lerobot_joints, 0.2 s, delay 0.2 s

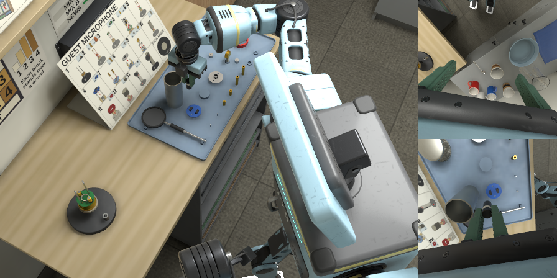R joints 108 114 -100 118 86 -90 -41, 214 -575 170, -1 -1 -100, -72 70 0, 16. L joints 120 33 -68 107 -61 115 -96, 336 144 454, 0 0 -100, 0 100 0, 110. Torso joints 510. Base. Camera 388 359 1464, -12 -48 -87, -97 24 1
{"right_j1.pos": 108.5, "right_j2.pos": 113.7, "right_j3.pos": -100.3, "right_j4.pos": 118.0, "right_j5.pos": 85.5, "right_j6.pos": -90.4, "right_j7.pos": -41.0, "right_grip.pos": 15, "left_j1.pos": 120.3, "left_j2.pos": 33.2, "left_j3.pos": -67.6, "left_j4.pos": 106.8, "left_j5.pos": -60.8, "left_j6.pos": 115.2, "left_j7.pos": -96.2, "left_grip.pos": 100, "t1.pos": 510.0, "forward.pos": 0.0, "left.pos": 0.0, "turn_left.pos": 0.0}

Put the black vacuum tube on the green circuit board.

{"right_j1.pos": 108.2, "right_j2.pos": 97.3, "right_j3.pos": -97.7, "right_j4.pos": 120.2, "right_j5.pos": 89.6, "right_j6.pos": -91.8, "right_j7.pos": -22.8, "right_grip.pos": 0, "left_j1.pos": 120.2, "left_j2.pos": 33.3, "left_j3.pos": -67.7, "left_j4.pos": 106.9, "left_j5.pos": -60.8, "left_j6.pos": 115.1, "left_j7.pos": -96.2, "left_grip.pos": 100, "t1.pos": 510.3, "forward.pos": 0.1, "left.pos": 0.0, "turn_left.pos": 0.0}
